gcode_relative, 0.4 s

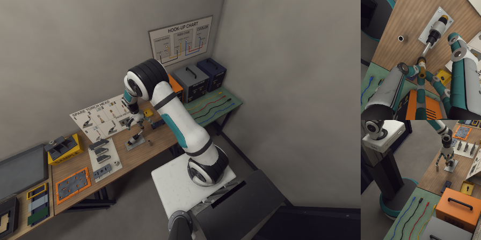R 587 175 220, 0 0 -100, 97 -24 0, 8, tips 0 -13 146, 89 -29 145, 9 10 146, -5 7 145, -89 -29 145. Base. Camera 3 153 1006, 49 -27 -83, -48 -88 0

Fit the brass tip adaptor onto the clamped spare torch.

G91 G1 X-3.9 Y1.1 Z-0.1 A-0.3 B-0.2 C-44.7 S0.0
M100 (thumb) 1.0 1.1 0.2
M100 (ring) -0.5 1.2 0.9
